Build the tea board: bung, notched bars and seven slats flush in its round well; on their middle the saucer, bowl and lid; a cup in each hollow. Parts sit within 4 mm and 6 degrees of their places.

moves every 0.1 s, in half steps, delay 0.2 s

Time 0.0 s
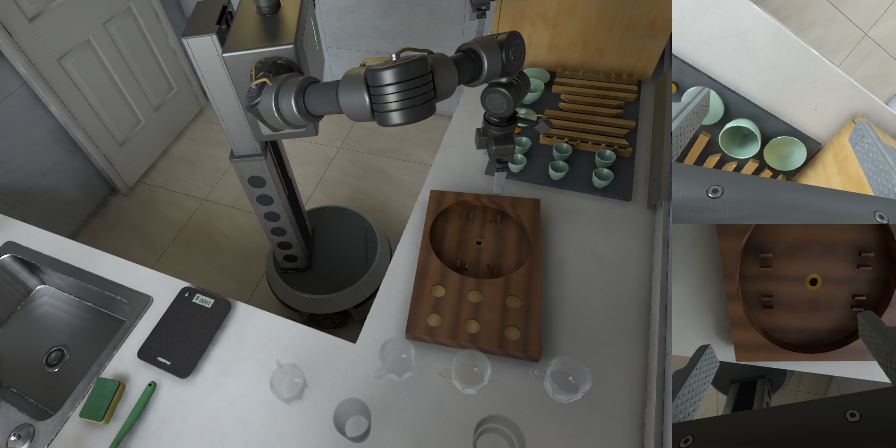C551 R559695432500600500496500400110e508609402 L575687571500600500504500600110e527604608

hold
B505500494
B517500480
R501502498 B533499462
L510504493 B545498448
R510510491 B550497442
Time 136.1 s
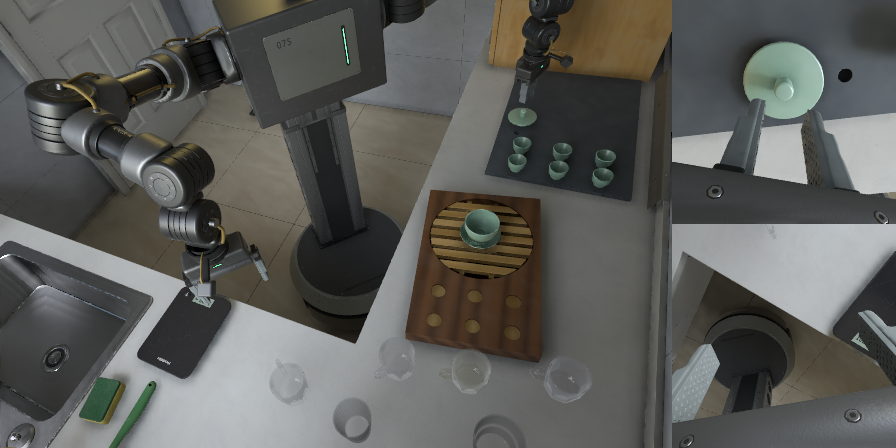C551 R420680360500600500406500465110e372595395 L610730535500600500430500429030e592633586

L500552500e512512484
L500544500e510514484
L500532500
L500522500
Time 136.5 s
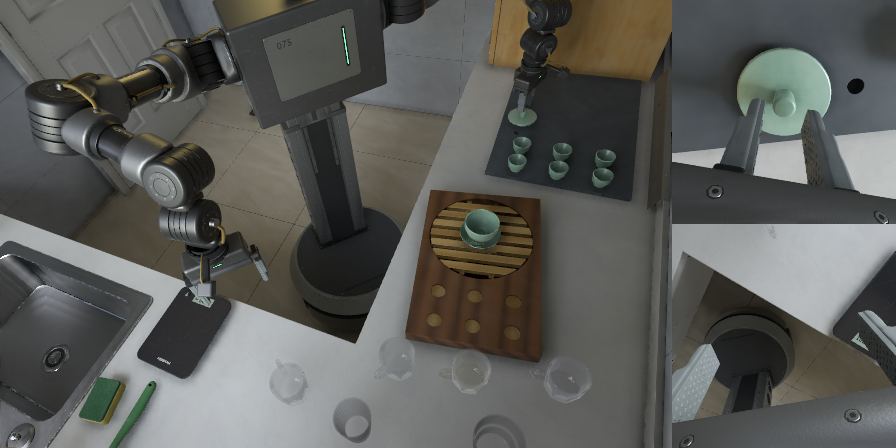C551 R420680360500600500406500465110e372595395 L610739535500600500430500429030e595635582

L500512500
L500504500
hold
L500498500500500500483
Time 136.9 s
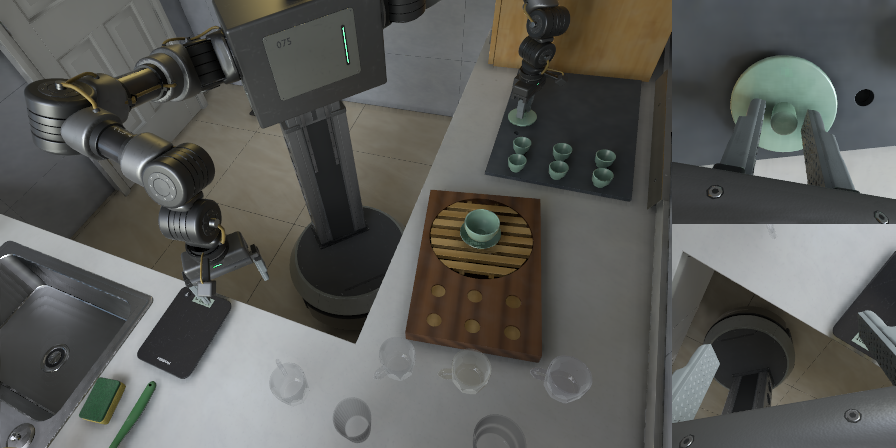C551 R420680360500600500406500465110e372595395 L610743535500600500430500429030e596636581

hold
hold
hold
hold
hold
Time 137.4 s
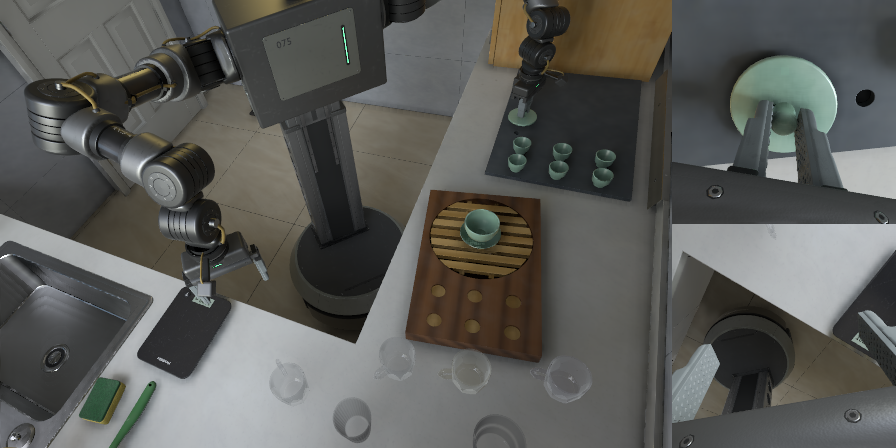C551 R420680360500600500406500465110e372595395 L610743535500600500430500429019e596636581

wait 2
L498484501
L497468497
L491454484
L481448464
L464450429
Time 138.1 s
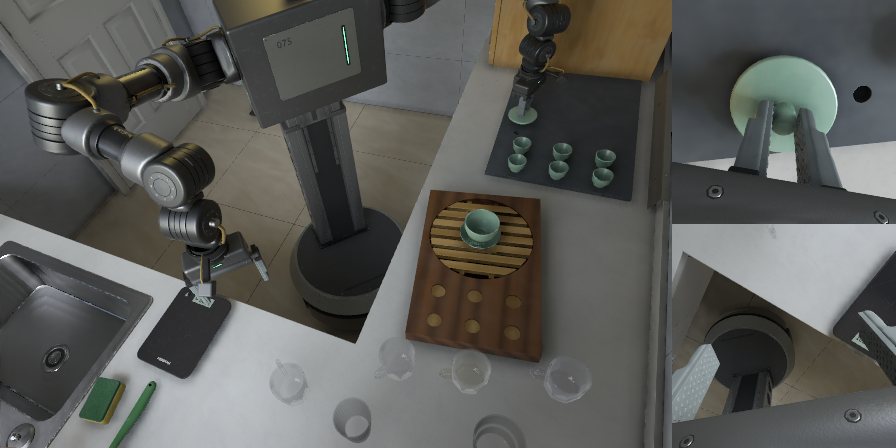C551 R420680360500600500406500465110e372595395 L610739535500600500430500429019e595635583

L451458398e546502430
L443466379e559504399
L439470374
L437474375
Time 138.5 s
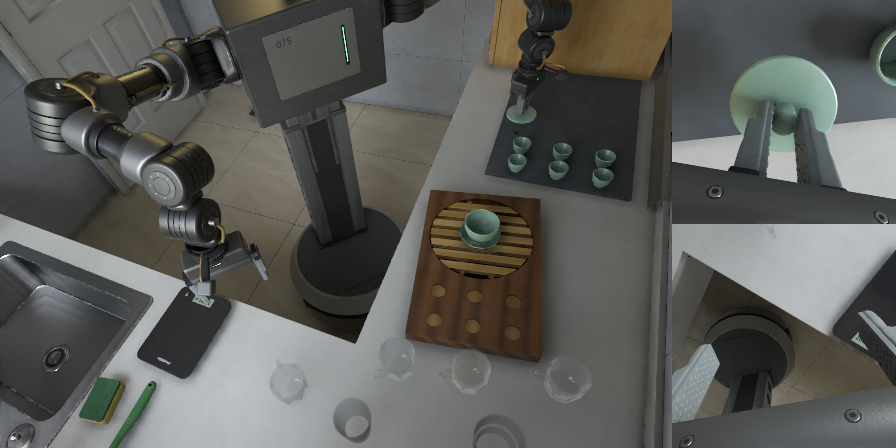C551 R420680360500600500406500465110e372595395 L601729516500600500430500429019e603634570

L437474375
L437474375
L437474375e524482336
L437474373e508480333
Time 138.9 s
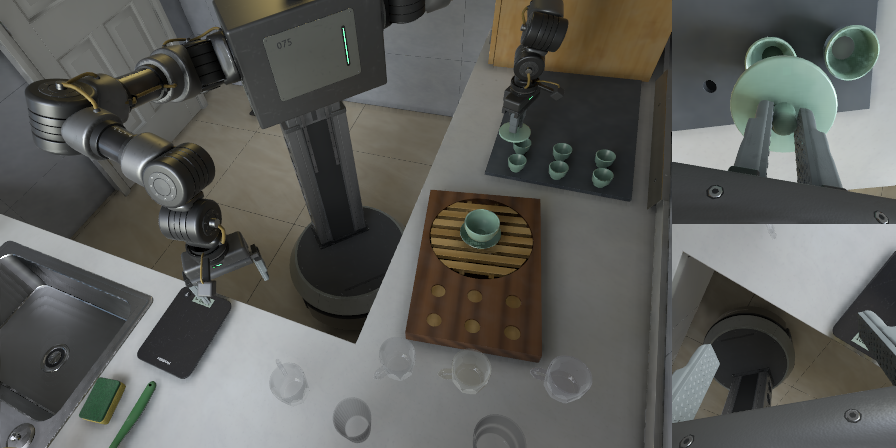C551 R420680360500600500406500465110e372595395 L590725494500600500429500429019e613633541

Re498500501 L437474375e492474335
L435474373e476464336
L437472375e465460348
L437472375e453470357
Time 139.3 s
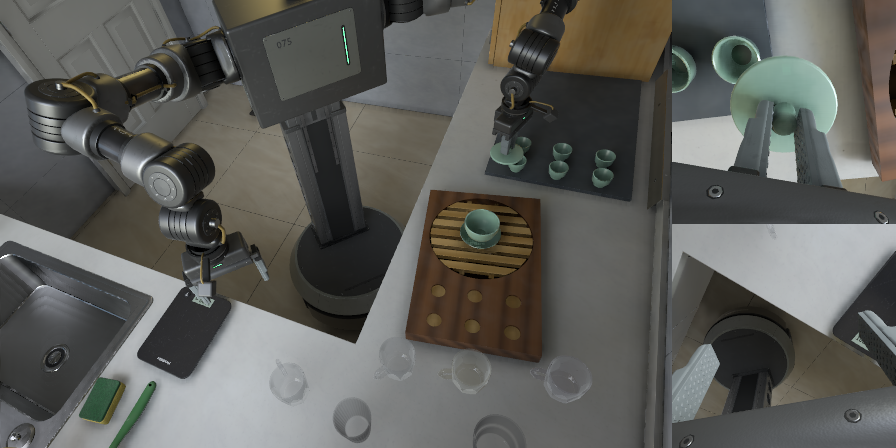C551 R420680360500600500406500465110e372595395 L578720468500600500430500429019e612628507

L438476377e447468372
L437476375e435462375
L441478380e428468386
L447488393e437486408
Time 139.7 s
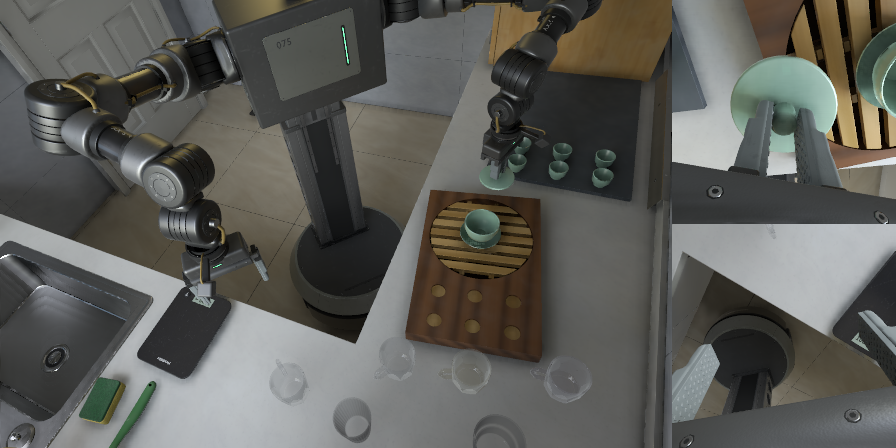C551 R420680360500600500406500465110e372595395 L565715443500600501430500429019e602620479

L455502413e445504427
L471524444e462518451
L488538472e479526473
L498542492e492526488
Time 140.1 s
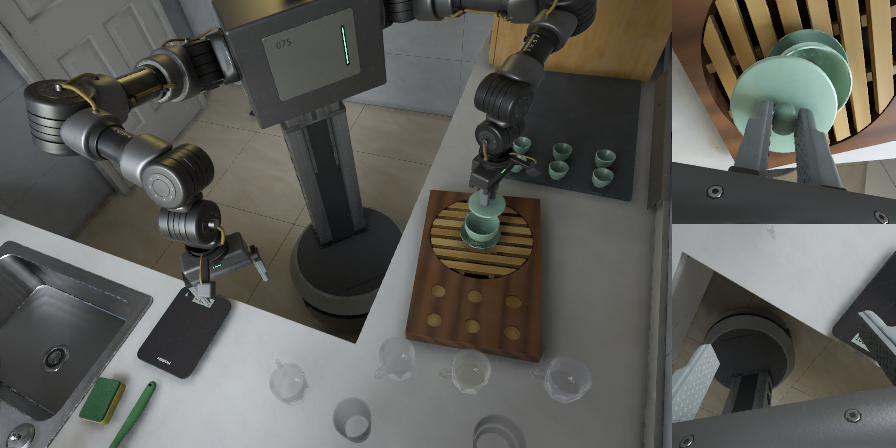C551 R420680360500600500406500465110e372595395 L555713422500600501430500429019e590620463

L502534499
L500526500
L501522502
hold
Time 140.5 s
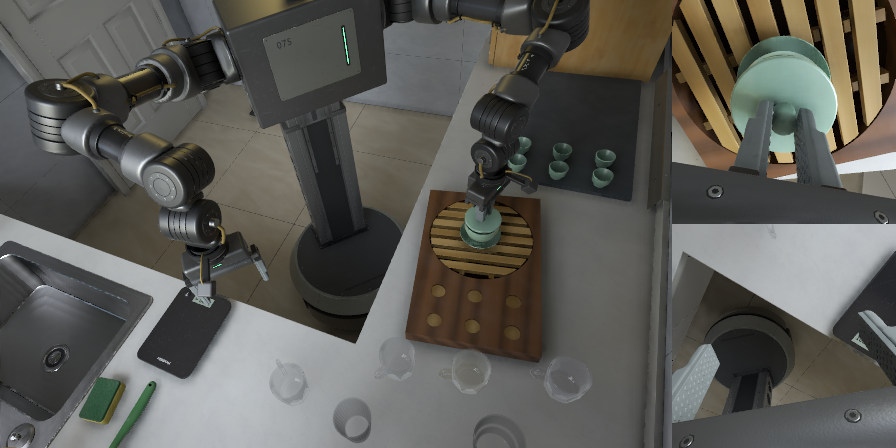C551 R420680360500600500406500465110e372595395 L554722420500600500430500429019e589625461

hold
hold
L500504500500500500510
L500504500500500500509
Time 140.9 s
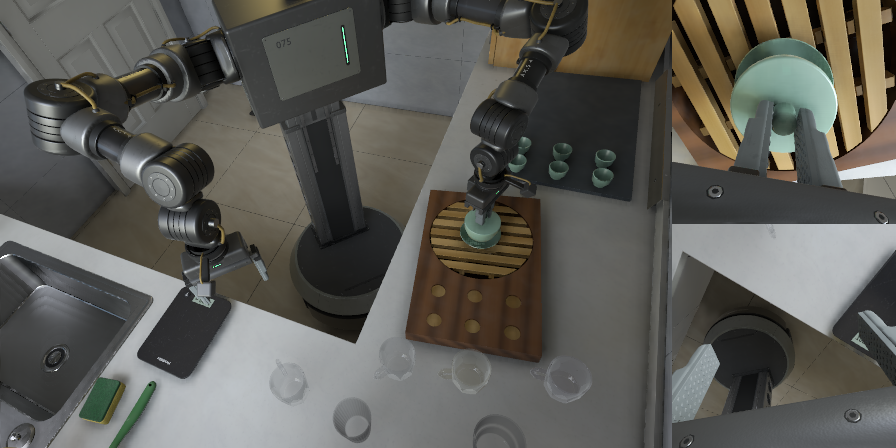C551 R420680360500600500406500465110e372595395 L554723420500600500430500429019e589625461

hold
hold
L499496502
L499484502
L500472500
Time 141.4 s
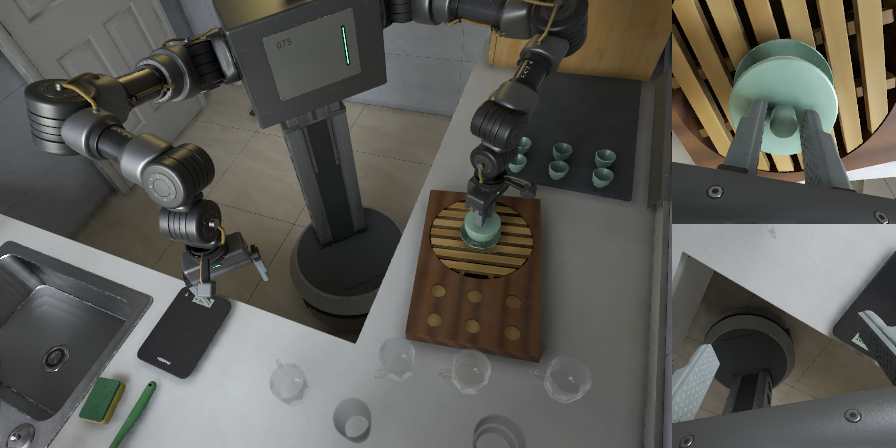C551 R420680360500600500406500465110e372595395 L554723420500600500430500429028e589626461

L504458501
L512452507
L535460521
L562478538500500500535
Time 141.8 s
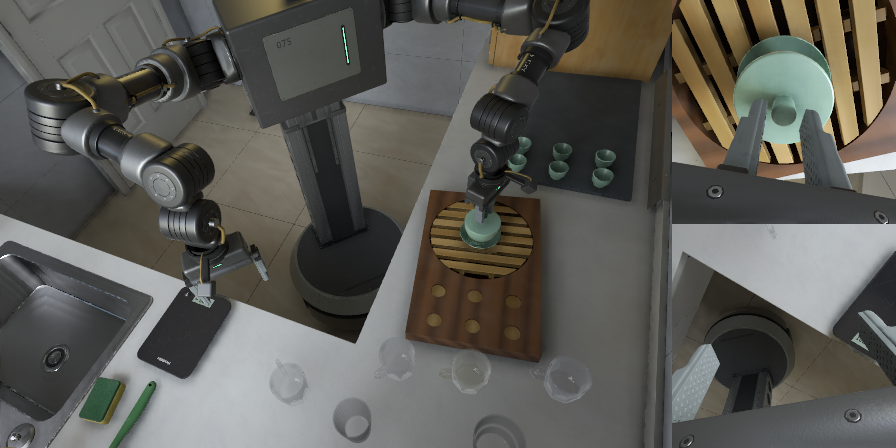C551 R420680360500600500406500465110e372595395 L555717420500600500430500429028e590621463

L591496554
L609510563e561500590
L614518566
L614520568
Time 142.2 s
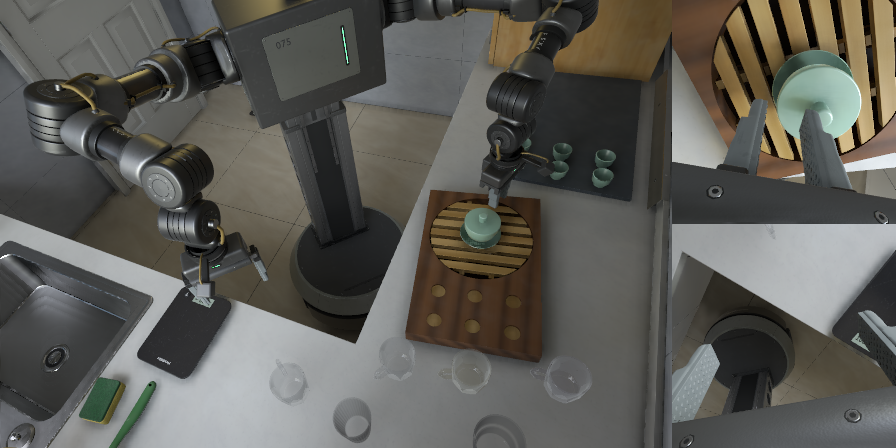C551 R420680360500600500406500465110e372595395 L568713428500600500430500429037e600619477

L614522568
L614522566
L614522568e527510582
L614522566
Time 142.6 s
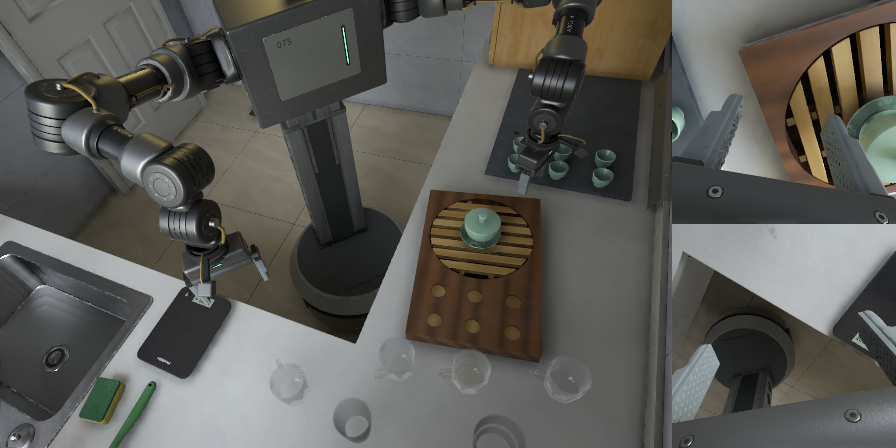C551 R420680360500600500406500465110e372595395 L594718444500600500430500429063e609623497

L614522566
L611520565
L614522566
L611522565
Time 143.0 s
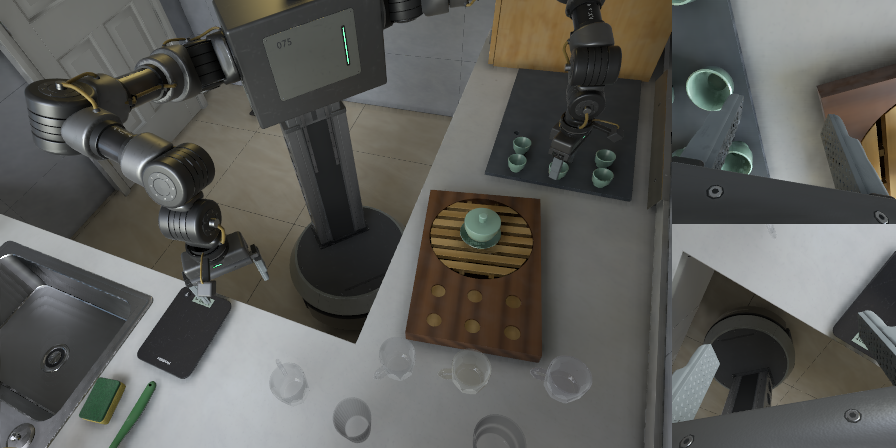C551 R420680360500600500406500465110e372595395 L614722456499600500429499429063e613625511

L609520563
L601518559
L586516551e502522512
L568512540e501522504
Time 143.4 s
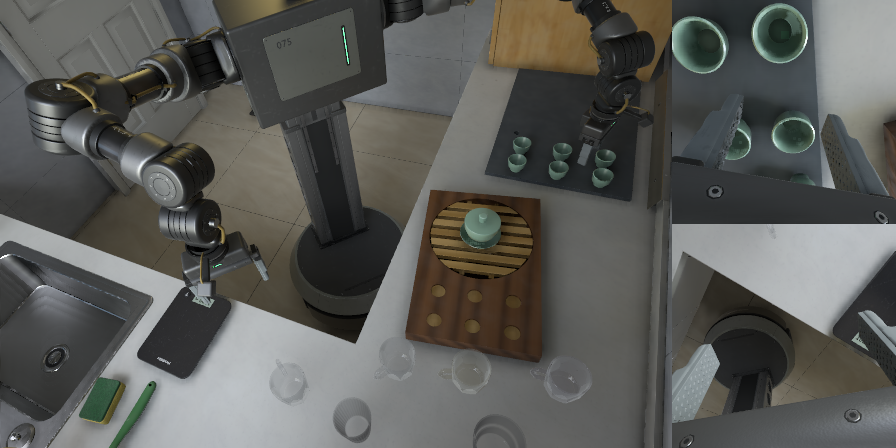C551 R420680360500600500406500465110e372595395 L639727470499600500430499429063e614629518

L545508526
L527504515
L512502507
hold
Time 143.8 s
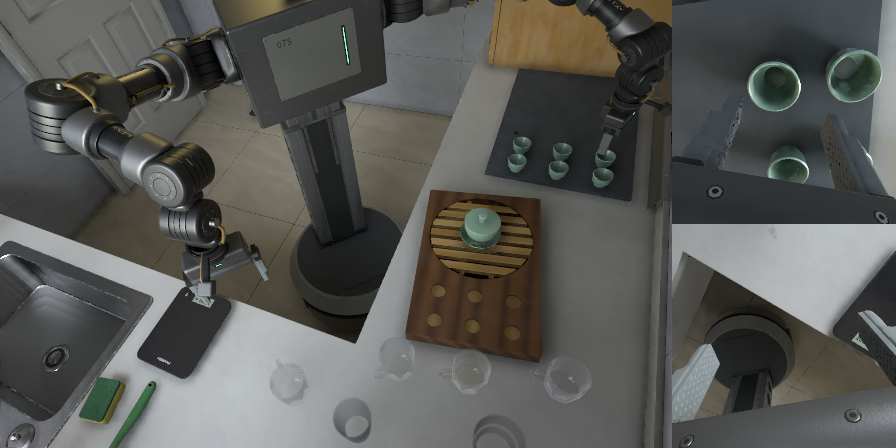C551 R420680360500600500406500465110e372595395 L649729476499600500430499429063e614632518

hold
hold
L500508500
L500520500
L500540500
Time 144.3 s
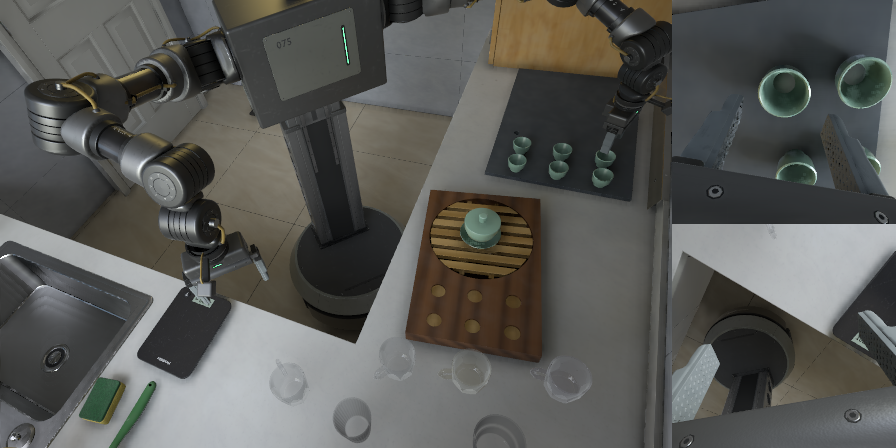C551 R420680360500600500406500465110e372595395 L650729477500600500430500429063e614632518

L499552498
L498554499
L500544500
L500532500
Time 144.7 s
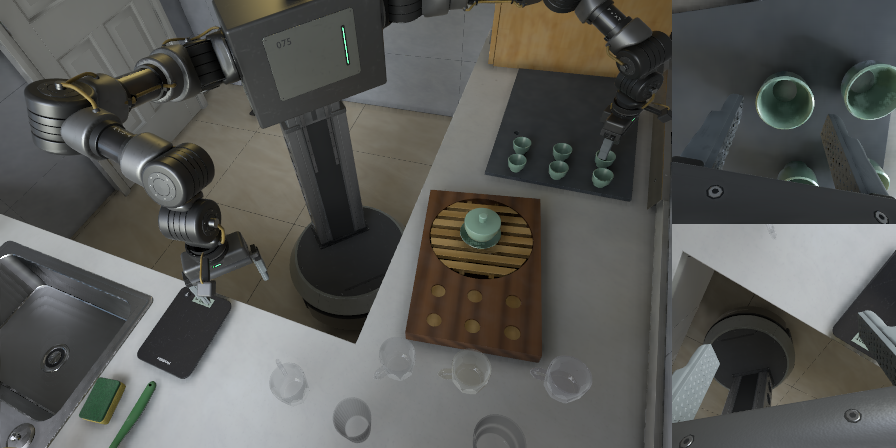C551 R420680360500600500406500465110e372595395 L650737477500600500430500429063e613637515

L500522500
L498512501
hold
hold
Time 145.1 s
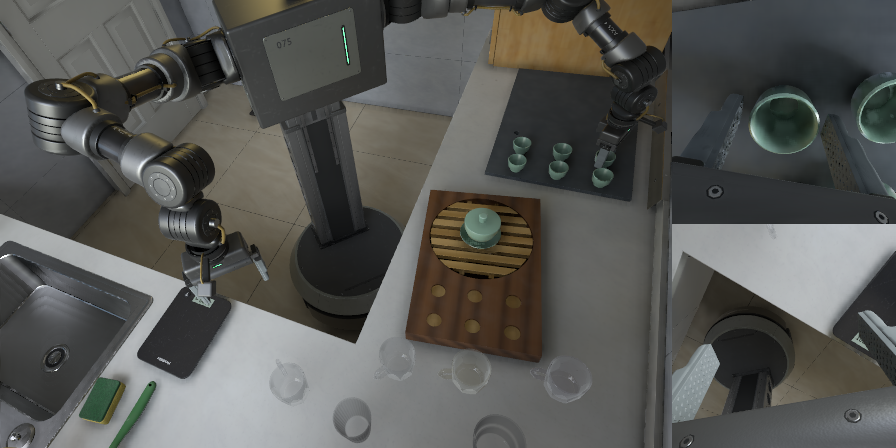C551 R420680360500600500406500465110e372595395 L650744477500600500430500429063e613640513

L500498500500500500483
hold
hold
hold
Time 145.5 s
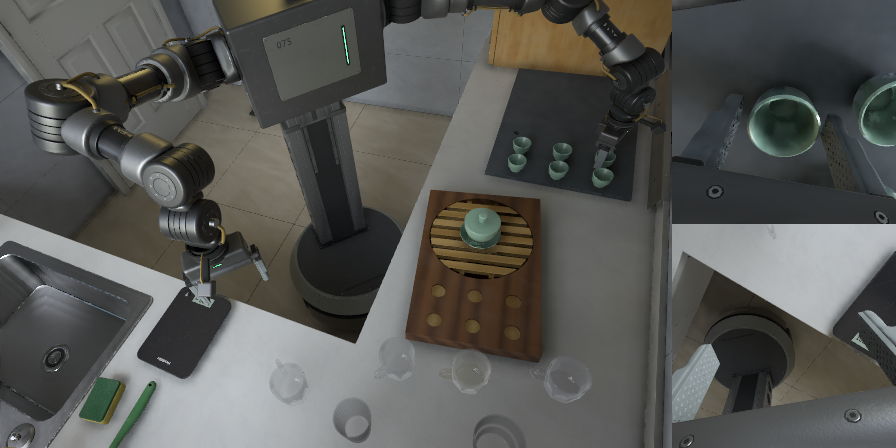C551 R420680360500600500406500465110e372595395 L650744477500600500430500429052e613640513

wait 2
L500486500
L500468500
L494440495
L484420490
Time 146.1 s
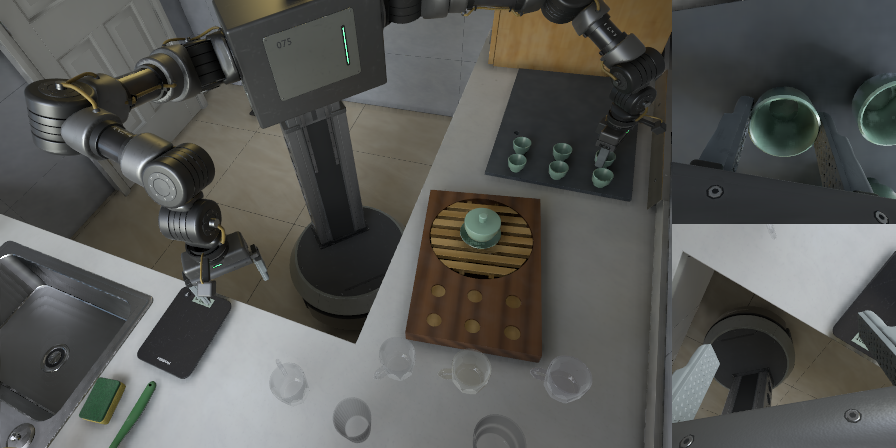C551 R420680360500600500406500465110e372595395 L650742477500600500430500429048e613638514

L457412469
L431420450
L407444434
L396468425e497478470
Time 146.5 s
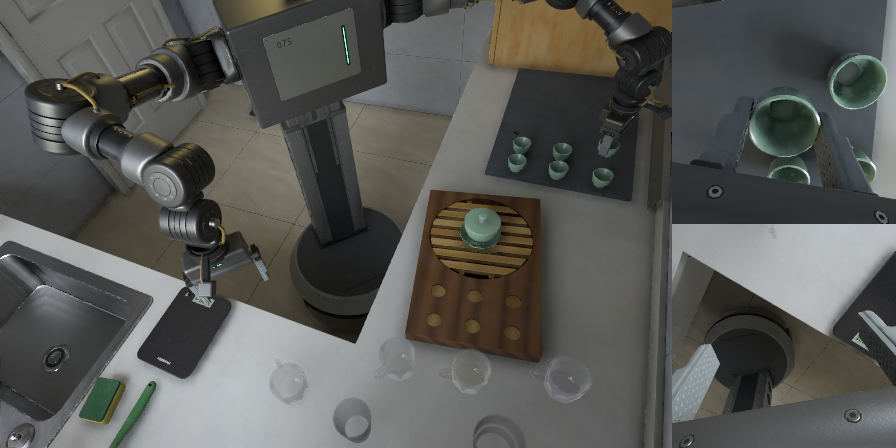C551 R420680360500600500406500465110e372595395 L643725471500600499430500429048e614630519

L388484419
L385490417
L386492419
L388492421
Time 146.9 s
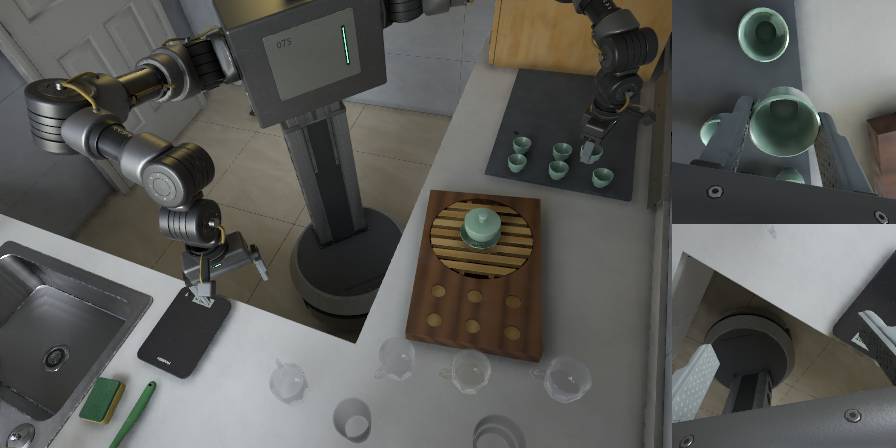C551 R420680360500600500406500465110e372595395 L624720457500600500430500429048e613627511

L388494421
L385492417e470496409
L386492419e462490403
L388492421e452480397
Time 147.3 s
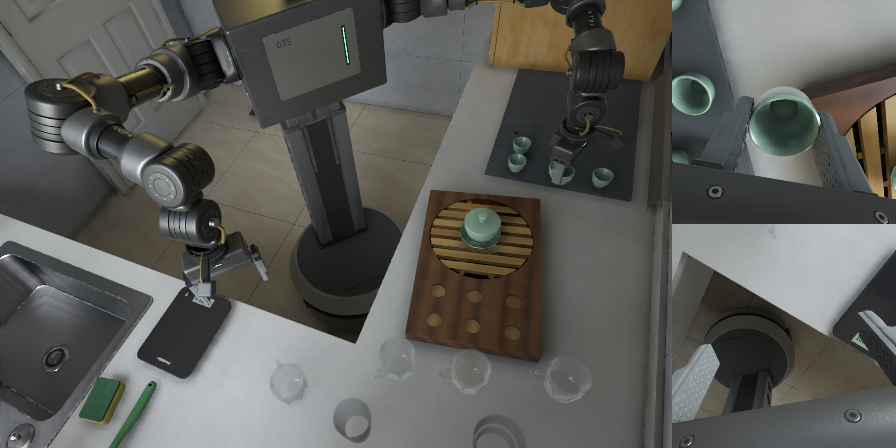C551 R420680360500600500406500465110e372595395 L601719441500600500430500429048e609627494

L388492421e447478399
L388492421500500500500
L388492421
L388492419
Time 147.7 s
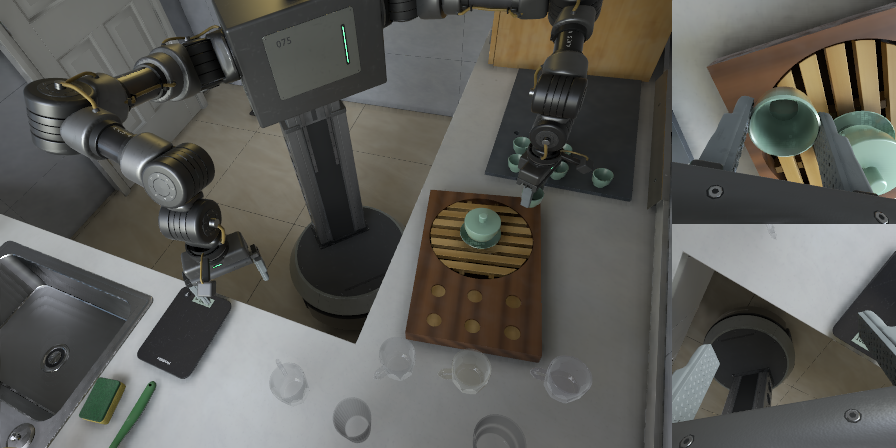C551 R420680360500600500406500465110e372595395 L576717422500600500430500429048e598624473

L391492422
L388492421e407486413
L387492421e395482415
L388492421e391490422
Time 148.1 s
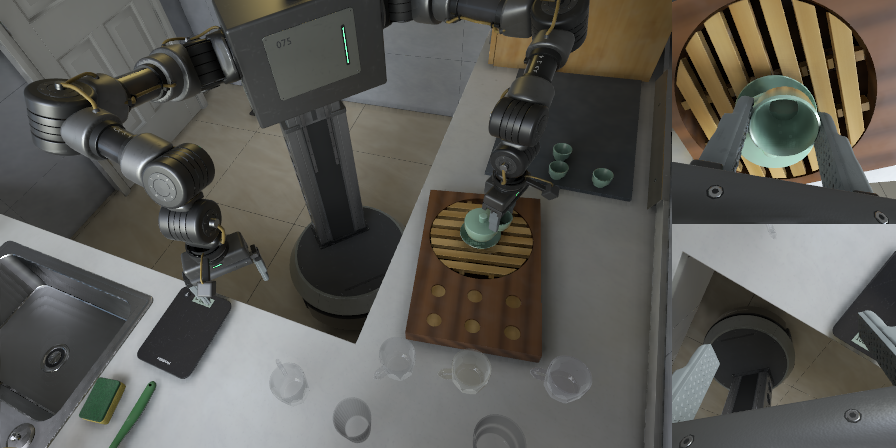C551 R420680360500600500406500465110e372595395 L556716408500600500430500429048e582624454

L388502419e387506430
L396522425e381524438
L415548438
L436570454
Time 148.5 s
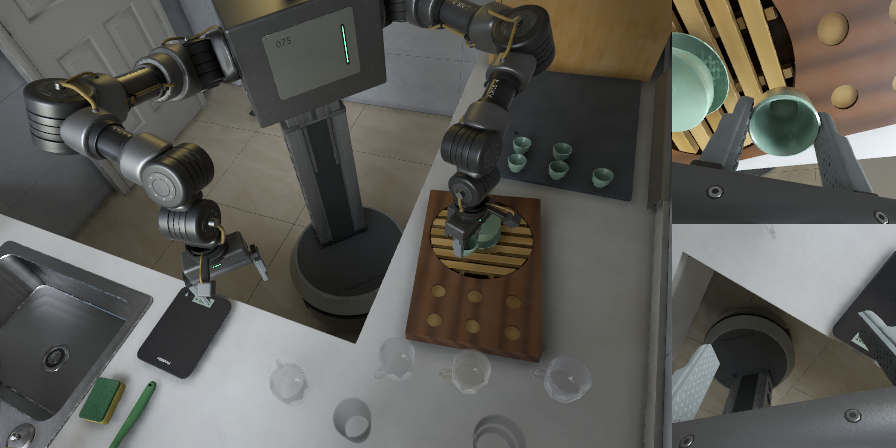C551 R420680360500600500406500465110e372595395 L534716392500600500430500429048e558624439

L465580475
L486572489
L501554498
L504538501
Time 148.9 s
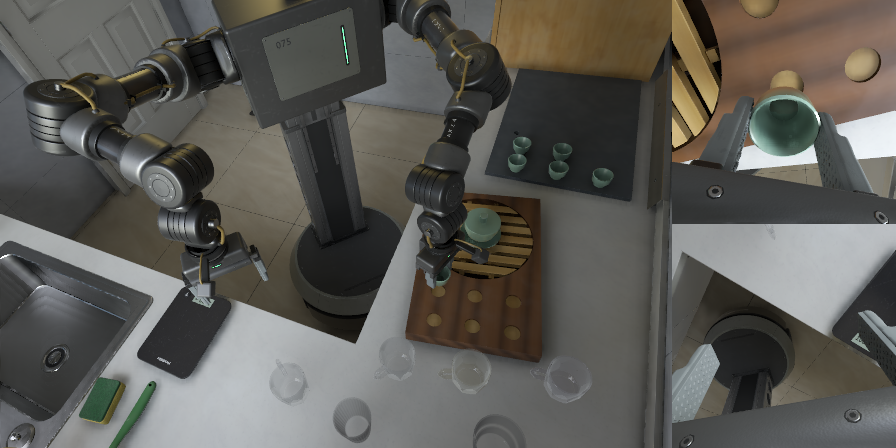C551 R420680360500600500406500465110e372595395 L522729383500600501430501429048e544636434

L502524501
L501518502
L500510500
L500504500
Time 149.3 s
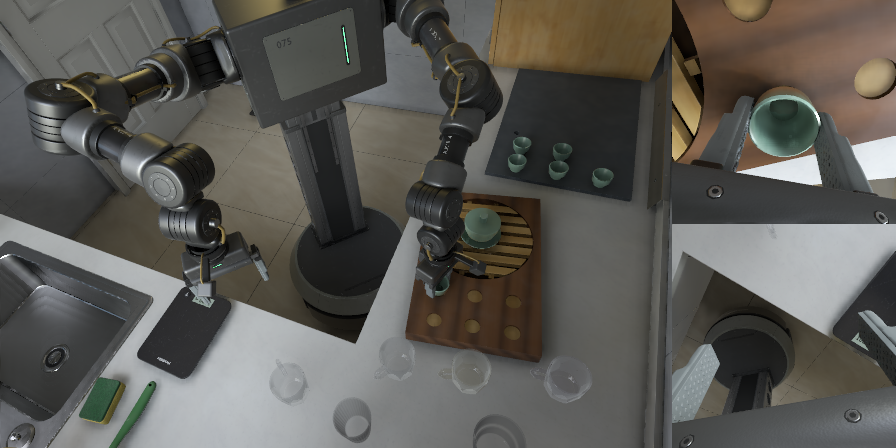C551 R420680360500600500406500465110e372595395 L522737383500600500430500429048e543640434

hold
hold
L501502502500500500511
hold
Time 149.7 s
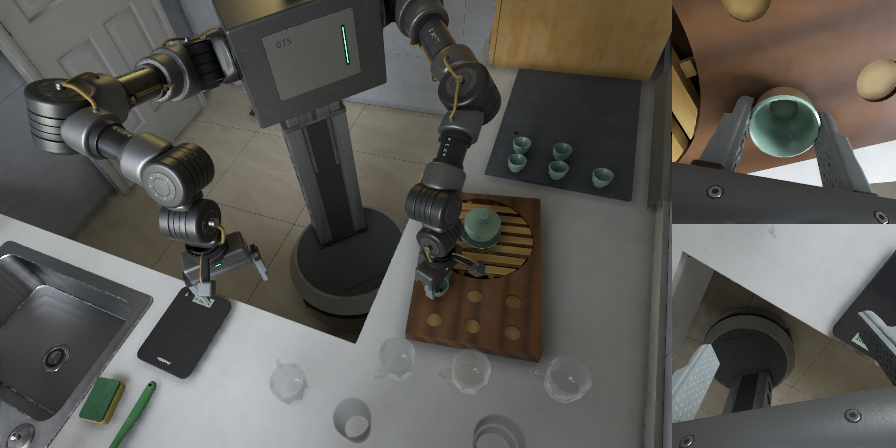C551 R420680360500600500406500465110e372595395 L522738383500600500430500429048e543640434

hold
hold
L500492500
L500478500
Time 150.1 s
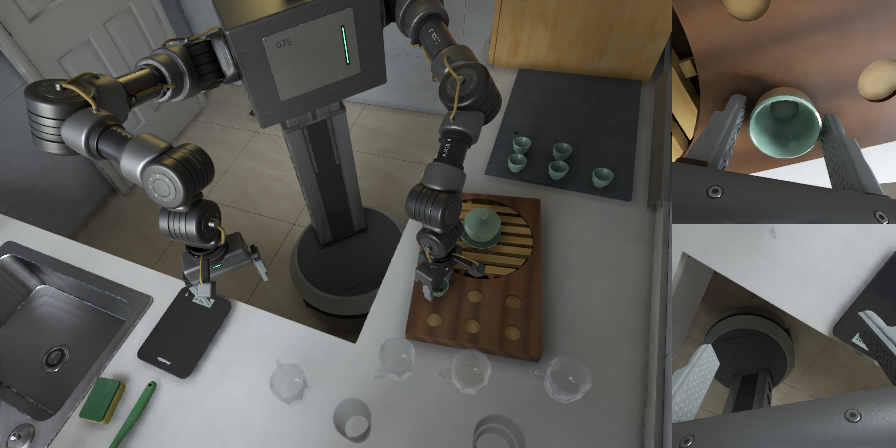C551 R420680360500600500406500465110e372595395 L522738383500600500430500429059e543641434

L500458500
L500438500
L506418505500500500504
L515396514
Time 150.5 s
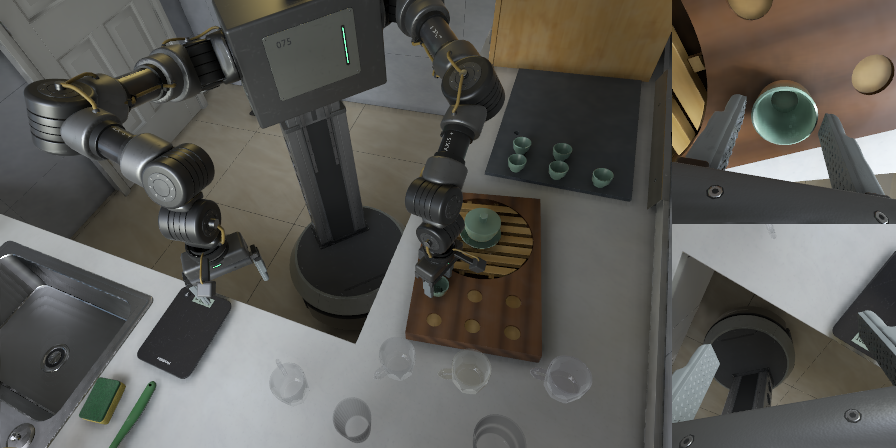C551 R420680360500600500406500465110e372595395 L522728383500600500430500429059e545635434

L533396532
L554412555e585420539
L575446576e602440553
L590480590e614466566
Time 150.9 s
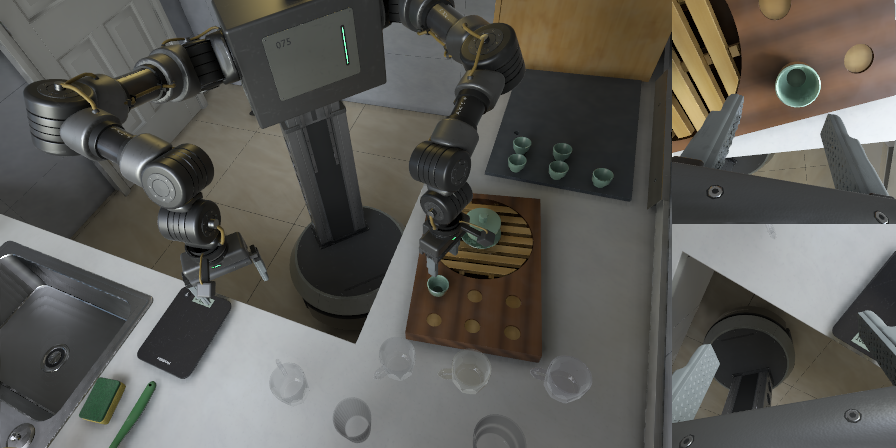C551 R420680360500600500406500465110e372595395 L528711389501600499430500429063e557620439

L596508597
L598520598
L596524598
L596524598
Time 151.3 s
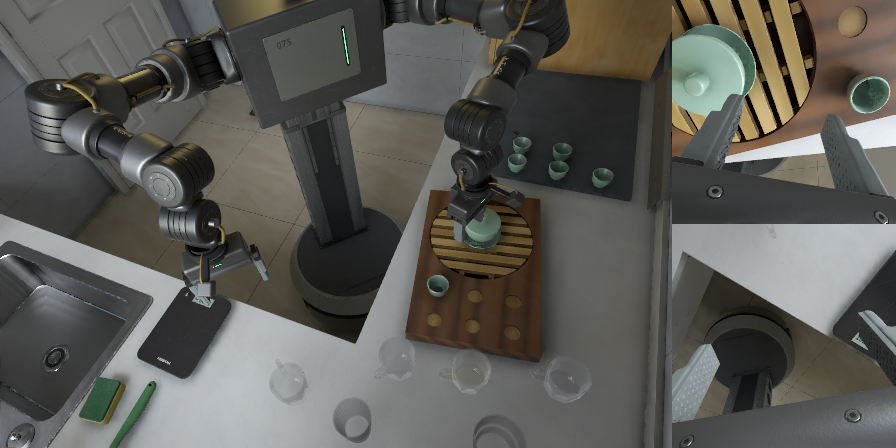C551 R420680360500600500406500465110e372595395 L549711410500600499430500429063e579617453

L596522598e587508595
L596522598e577508598
L596522597e571510604
L595524595e564522608
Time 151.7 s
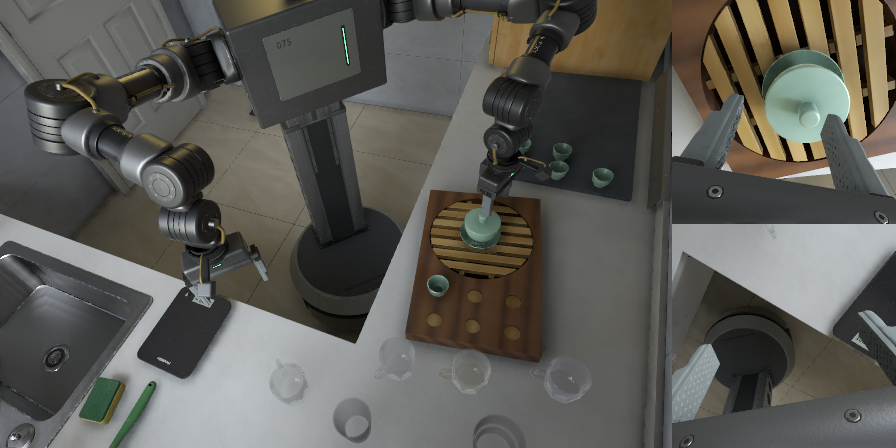C551 R420680360500600500406500465110e372594395 L568715430500600500430500429063e597619472

L598522596
L596522597
L594522597
L593522595
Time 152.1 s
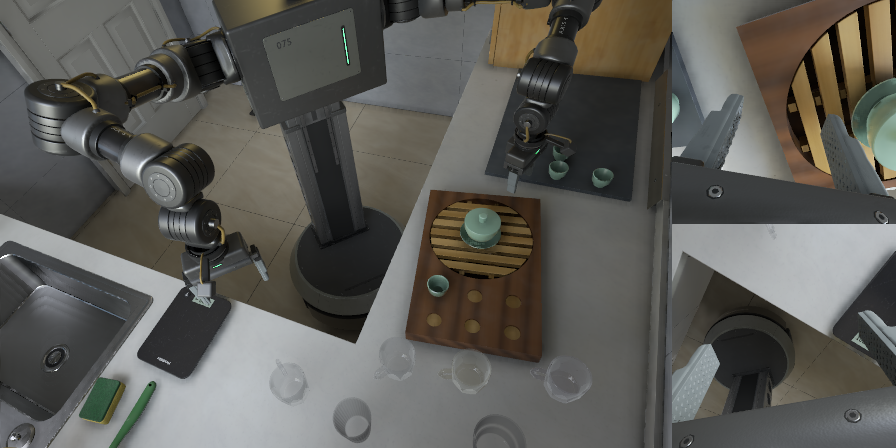C551 R420680360500600500406500465110e372595395 L587720450500600500430500429063e609623496

L596522597
L598522596
L595522595
L590522590
